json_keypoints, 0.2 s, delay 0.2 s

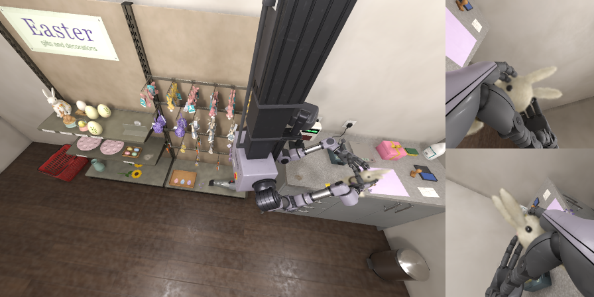R 685 -72 303, 33 94 10, 93 -30 -24, 96, tips 14 -3 125, 30 143 97, 5 154 102, -20 146 96, -44 122 86. L 688 -41 299, -11 -99 9, -96 13 23, 96, tips 15 12 123, 28 -120 114, 5 -125 122, -14 -88 124, -42 -114 94. Base. Camera -254 -510 1194, 10 59 -80, 99 -9 5
{"right": {"points": [645.4, -185.0, 291.2, 631.1, -55.0, 317.0, 738.4, -89.5, 289.6], "thumb": [14.1, -3.4, 124.6], "index": [30.3, 142.9, 97.0], "middle": [5.0, 153.6, 101.8], "ring": [-20.3, 146.5, 95.8], "little": [-44.2, 121.9, 85.5]}, "left": {"points": [701.8, 78.1, 288.3, 632.3, -33.1, 312.4, 744.2, -48.2, 285.5], "thumb": [15.1, 12.3, 122.8], "index": [27.6, -119.6, 113.9], "middle": [5.0, -125.4, 121.9], "ring": [-14.4, -87.8, 124.0], "little": [-42.5, -114.3, 94.1]}, "base": [0.0, 0.0, 0.000]}

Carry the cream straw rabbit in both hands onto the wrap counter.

{"right": {"points": [646.6, -183.1, 291.7, 631.1, -53.5, 318.3, 738.8, -86.9, 291.2], "thumb": [14.0, -3.1, 124.6], "index": [31.2, 143.2, 97.6], "middle": [5.0, 153.6, 102.1], "ring": [-20.4, 144.7, 98.1], "little": [-45.4, 121.8, 85.5]}, "left": {"points": [702.7, 76.7, 287.5, 632.2, -33.8, 312.2, 743.9, -50.1, 285.2], "thumb": [15.0, 11.9, 123.1], "index": [27.3, -118.9, 114.7], "middle": [5.0, -122.9, 123.2], "ring": [-15.3, -95.9, 120.6], "little": [-42.9, -114.8, 93.2]}, "base": [12.2, -1.7, 0.002]}
